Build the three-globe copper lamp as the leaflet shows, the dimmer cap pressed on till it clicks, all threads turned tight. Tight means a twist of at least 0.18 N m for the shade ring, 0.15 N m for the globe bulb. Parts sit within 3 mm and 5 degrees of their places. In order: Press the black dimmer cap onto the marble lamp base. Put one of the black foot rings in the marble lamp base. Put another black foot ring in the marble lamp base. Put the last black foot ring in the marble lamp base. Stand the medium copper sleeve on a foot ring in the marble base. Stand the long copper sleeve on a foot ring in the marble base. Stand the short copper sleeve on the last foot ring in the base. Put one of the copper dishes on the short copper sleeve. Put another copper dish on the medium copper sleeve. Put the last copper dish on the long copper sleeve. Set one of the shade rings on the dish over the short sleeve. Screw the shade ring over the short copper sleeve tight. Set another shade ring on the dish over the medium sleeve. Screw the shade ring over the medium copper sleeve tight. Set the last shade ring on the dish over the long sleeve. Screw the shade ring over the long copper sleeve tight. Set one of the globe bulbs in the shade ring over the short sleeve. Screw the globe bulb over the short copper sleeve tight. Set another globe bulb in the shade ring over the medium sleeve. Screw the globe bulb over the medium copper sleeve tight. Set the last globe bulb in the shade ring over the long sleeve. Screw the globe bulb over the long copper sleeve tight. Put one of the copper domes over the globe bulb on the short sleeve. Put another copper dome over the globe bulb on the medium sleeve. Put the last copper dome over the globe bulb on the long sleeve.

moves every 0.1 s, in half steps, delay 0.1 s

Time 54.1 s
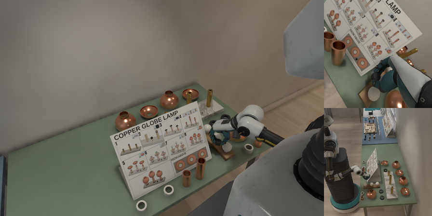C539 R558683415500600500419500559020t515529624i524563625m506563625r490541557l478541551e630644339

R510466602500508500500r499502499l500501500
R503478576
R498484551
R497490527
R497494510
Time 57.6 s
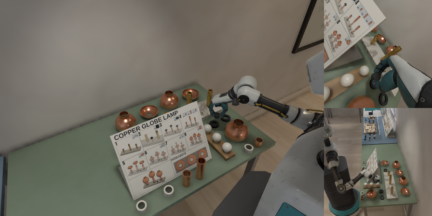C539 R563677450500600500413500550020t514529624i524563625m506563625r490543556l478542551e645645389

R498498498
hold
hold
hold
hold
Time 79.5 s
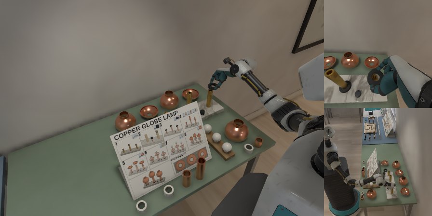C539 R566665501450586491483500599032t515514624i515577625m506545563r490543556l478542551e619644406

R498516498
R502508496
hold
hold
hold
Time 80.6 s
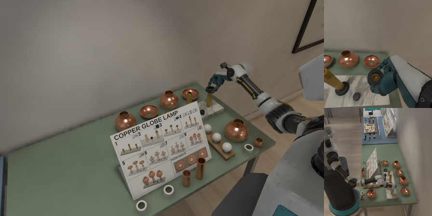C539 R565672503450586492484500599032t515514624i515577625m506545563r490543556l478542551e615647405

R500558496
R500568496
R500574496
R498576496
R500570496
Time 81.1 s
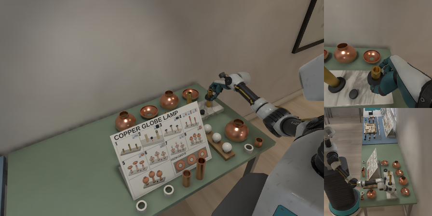C539 R565688502450586492484500599032t515514624i515577625m506545563r490543556l478542551e613650403

R500560496
R500540498
R498522498
R500506496
hold
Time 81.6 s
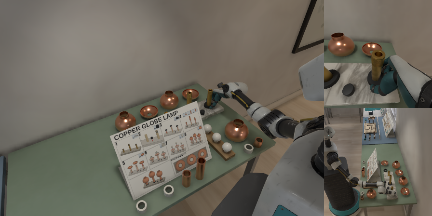C539 R565702503450586492484500599032t515514624i515577625m506545563r490543556l478542551e608651403

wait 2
Rt501512499i500489499
Rt500504500i500496500
Rt500499500i500501500
Rt500497500i501503500
Rt500495500i500505500
Rt500494500i500507500m500499505r500498504l501498503
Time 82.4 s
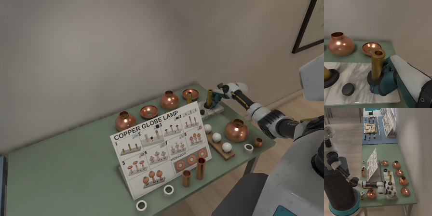C539 R565702503450586492484500599035t516512624i515579626m506545563r490543556l478542551e608652403

Rt499494500m500498507r500499503l500499503
Rm500498507r500498507l501498505
Rt499497500m500500506r500499504l500499503
Rr500500504
R498492496t498499500m500501503r500500502l500500502
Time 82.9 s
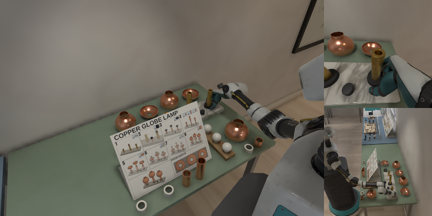C539 R565702503450586492484500599043t516506625i515586626m506543571r490541562l478540556e608652403

R498480496i499499500r500500502
R500464498t500502500r500500502
R502434498t501503500r500500502l501500502
R500408496r500499501
R500384496
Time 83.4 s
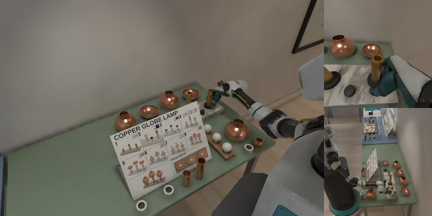C539 R565696503450586492484500599043t515506625i515585626m506544574r490541565l478540558e610651403

R500376496t500501500
R500394496
R500418496t500497500i500504500
R508446490500494500500
R521456483500488502500t500497500
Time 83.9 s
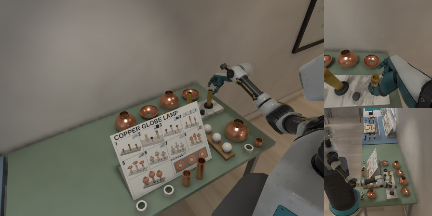C539 R565672502450587492484500599042t515508625i514586626m506544574r490540566l479540559e616647405

R543454470500478500500
R560442458500472500500
R568434451500468500500
R566436451500468502500
R550446462500476502500
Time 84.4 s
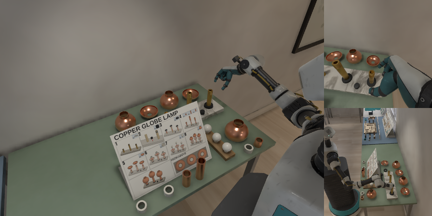C539 R576660495453587484467499594046t515505625i514589626m506544574r490540566l479540559e633637405

R531462473498486500500
R513480486498494500500
hold
hold
B500499501
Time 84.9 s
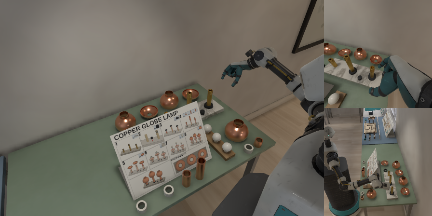C539 R583652490454586478456500590046t515505625i514589626m506544574r490540566l479540559e644627404

B499497507
B497492519
B495487534
B494482547
B493477557
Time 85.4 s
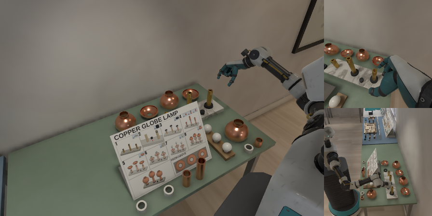C539 R576652491456586476451500587046t515505625i514589626m506544574r490540566l479540559e641627409

B492473566
B492471572
B492470576
R499496496 B491470576
B491470575
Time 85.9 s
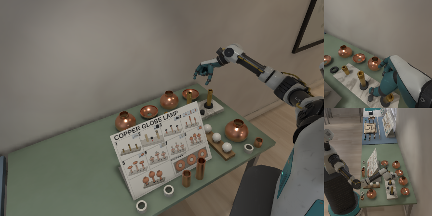C539 R543652494463586465432500573046t515505625i514589626m506544574r490540566l479540559e626627430

B492473568
B493476562
B494480552
B495485539
B497490526
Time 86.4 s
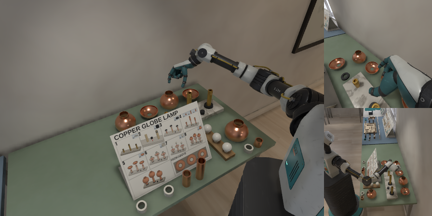C539 R510652489472586458416500555046t515505625i514589626m506544574r490540566l479540559e606627446

B498495512
B498497508
B494496517
B489492532
B485488545
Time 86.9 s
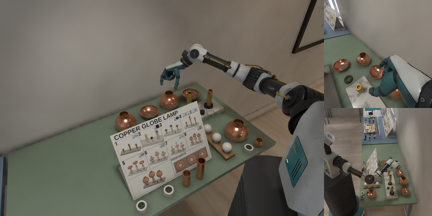C539 R501652485475586456413500549046t515505625i514589626m506544574r490540566l479540559e601627449

B482485556
B479482566
B477480573
B475479577
B475479577
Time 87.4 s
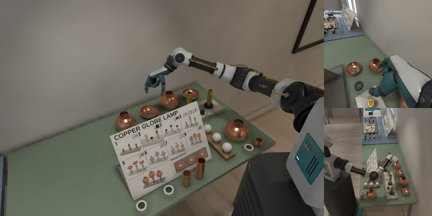C539 R481652467485586452404500529046t515505625i514589626m506544574r490540566l479540559e585627453

B477480573
B478481569
B481484560
B484487551
B488490538
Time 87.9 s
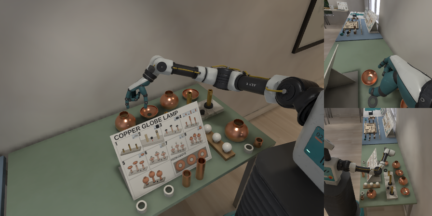C539 R462652440498586449400500503046t515505625i514589626m506544574r490540566l479540559e566627454

B492494524
B496497511
hold
hold
hold
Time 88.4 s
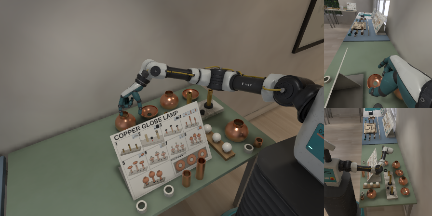C539 R457652431502586449400500495046t515505625i514589626m506544574r490540566l479540559e560627453

hold
B500499500
B501492500
B503482500
B505474500
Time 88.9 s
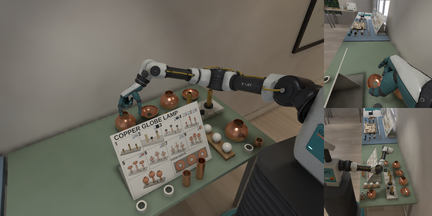C539 R457652432502586450400500495046t515505625i514589626m506544574r490540566l479540559e559627454

B505474500
B503483500
hold
hold
hold
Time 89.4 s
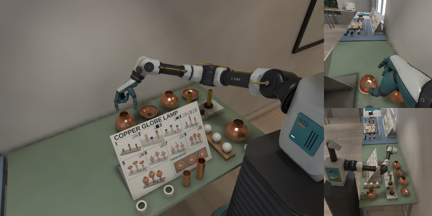C539 R450653442503586449400500496046t515505625i514589626m506544574r490540566l479540559e554627463

hold
hold
hold
hold
hold
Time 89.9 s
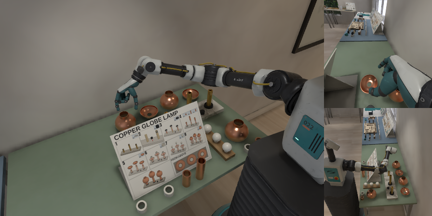C539 R452652441502586449400500496046t515505625i514589626m506544574r490540566l479540559e554627462

hold
hold
R504498499
R506508500500498500500
R513520501500496500500
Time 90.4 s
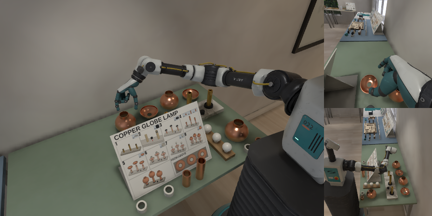C539 R452652440502586449400500496046t515505625i514589626m506544574r490540566l479540559e555627462

R526542501500492500500
R535562502500486500500
R546586504500482500500
R552602506500482500500
R557614508500482500500
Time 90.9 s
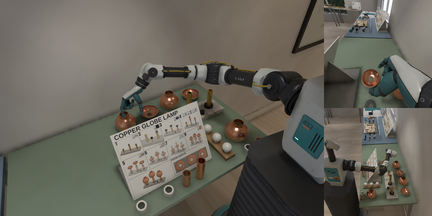C539 R458665441507586450401500487046t515505625i514589626m506544574r490540566l479540559e559626466

R556614511500480500500
R553612510500480500500
R548600507500480500500
R538578505500484500500
R527558503500488500500
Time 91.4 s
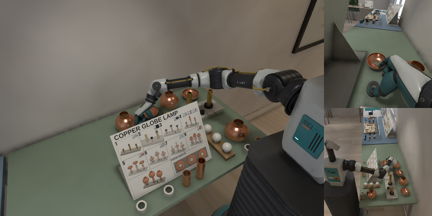C539 R471693444515586451404500471046t515505625i514589626m506544574r490540566l479540559e564634465

R515538501
R508526499
R502512499
hold
hold
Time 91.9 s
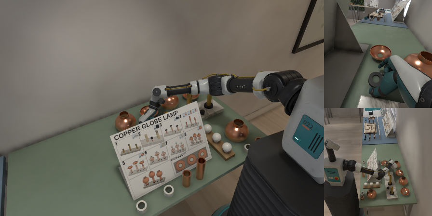C539 R474703445517586452406500466046t515505625i514589626m506544574r490540566l479540559e563640461

hold
R501506497503500501500
R501516497
R501524497
R501522497t500504500i500496500
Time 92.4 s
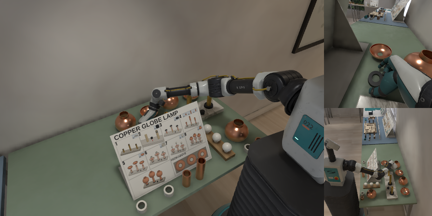C539 R474706445517586453406500466046t515505625i514589626m506544574r490540566l479540559e563642460

R501514497
R501504497t500504500i500496500
R504498499t500503500i500496500
R504498499t500503500i500496500
Rt500503500i500495500
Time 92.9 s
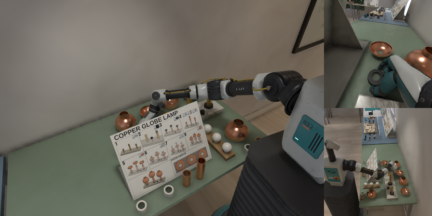C539 R474709445517586453406500466039t515510625i515583626m506544574r490540566l479540559e561644457

Rt500503500i500495500
Rt500503500i500495500
Rt500504500i500495500
Rt500502500i501497500
Rt500507499i501492499m500500498r500500499l500500499
Rt501513499i502487498m500500497r500500497l500500497
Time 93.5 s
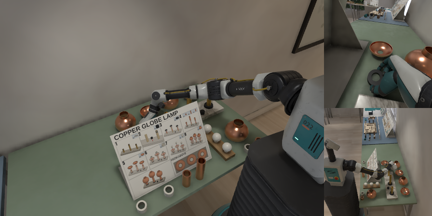C539 R474709445517586453406500466034t515512625i515578626m506544574r490540566l479540559e561644457

R504490499t501514498i501486497m500500497
R504476499t501516498i501484497m500500497r500500497l501501497
R501452502m500500497r500500497
R498424505m500500497l501501498
R494396517m500500497r500500497l500500498
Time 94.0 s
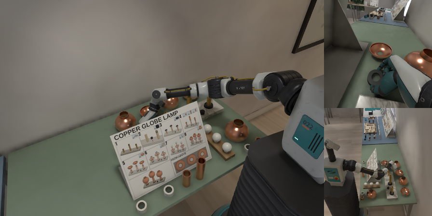C539 R474706445517586453406500466032t515513624i514576625m506544570r490540562l479540555e563642460

R490376530
R487372537m500500497r500501497l500500498
R487386537
R490412530m500500497l500501498
R495438519m500501498r500501499
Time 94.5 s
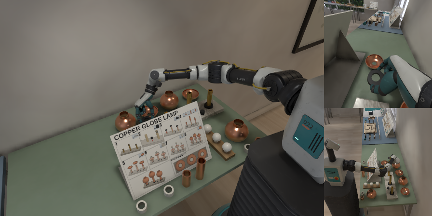C539 R470679452517587453406500466032t515513624i514576625m506544565r490541558l479541552e562624468

R499464509
hold
R504492499r499501499
hold
hold
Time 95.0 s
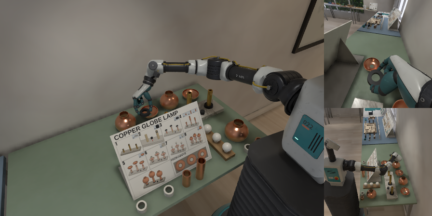C539 R469671455517586453406500466032t515513624i514576625m506545563r490542557l478541551e561621468

hold
R504498499
B499504500
B498515500
B496527500
B495531500
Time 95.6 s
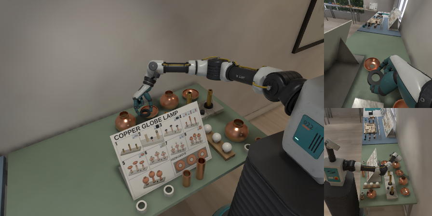C539 R470672454517586452406500466032t515513624i514576625m506545563r490542556l478542551e562621466

B496525500
B497510497
R498506511 B492500485
B484495469
B480495460
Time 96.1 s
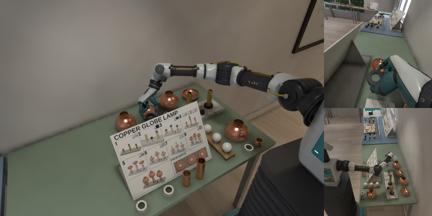C539 R478670446516587453405500467032t515513624i514576625m506545563r490542556l478542551e569622458

B482496465
B489498480
hold
hold
hold
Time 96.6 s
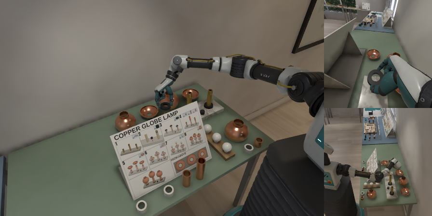C539 R496670465511587451403499477032t515513624i514576625m506545563r490542556l478542551e587621468

hold
hold
hold
hold
hold
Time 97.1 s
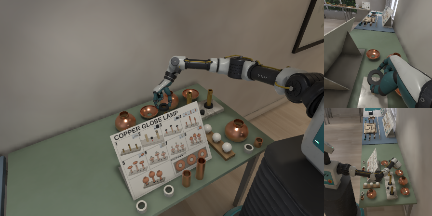C539 R494671465512586451403500476032t515513624i514576625m506545563r490542556l478542551e586621467

hold
hold
R509502500500498500500
R515510503
R522522507
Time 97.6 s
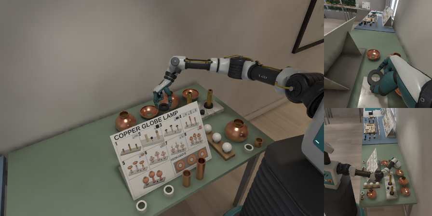C539 R494671465512587451403500476032t515513624i514576625m506545563r490542556l478542551e586621467

R522530509
R516530505
R509524500
hold
R503500496
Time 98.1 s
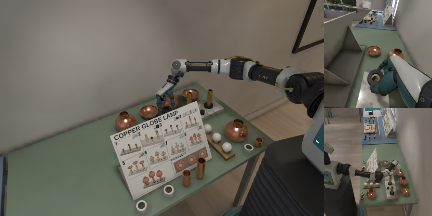C539 R498678467512586451403500476032t515513624i514576625m506545563r490542556l478542551e588622468

hold
hold
R503496496
R503498496
R503504496
R500510496
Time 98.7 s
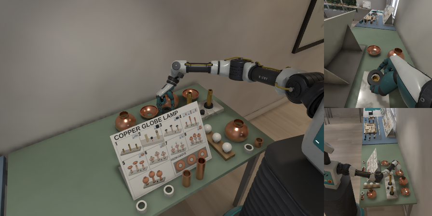C539 R498679467512586451403500475032t515513624i514576625m506545563r490542556l478542551e588623467

R500516496
R501520497
R504530498
R503538496
R503554496t500516498m500500499r500501499
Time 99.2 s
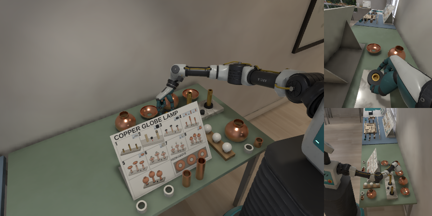C539 R497685466512586451403500475032t515513624i514576625m506545563r490542556l478542551e586628465

R503562496
R503562496
R503552496
R504536495
R504520495
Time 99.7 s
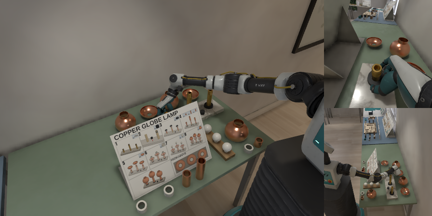C539 R497700466512586451403500475032t514513624i514576625m506545562r490543556l478542551e581637458

R504506498
hold
R504498495502500499500
hold
hold
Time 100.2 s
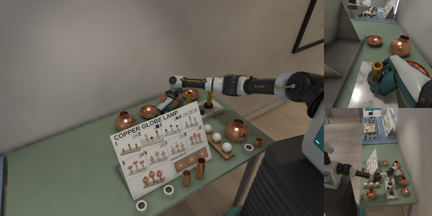C539 R497702466513587452403500475032t515513624i514576625m506545562r490543556l478542551e579639456

hold
R504496498t500508499i501492499
Rt499500500i500499500
Rt500498500i500502500
Rt500496500i500504500
Rt500494500i500509500m500499503r500499502l500499502
Ri500509500m500499507r500497503l501497503
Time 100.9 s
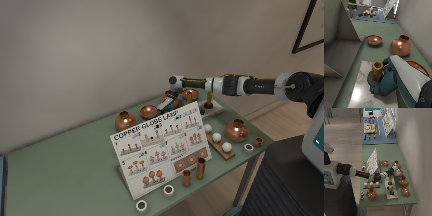C539 R497702466513587452403501475037t515510624i514579625m506545562r490543556l478541551e579639457

Rt500499500i500509500m500498507r500498506l501498505
Ri501505500m500500506r500499504l500499503
Rt501502500i501503500m500500505l500500502
Rt500504500i500496500r500500505l500500504
R503488496t500509500i500489500m500501500r500500502l501500502
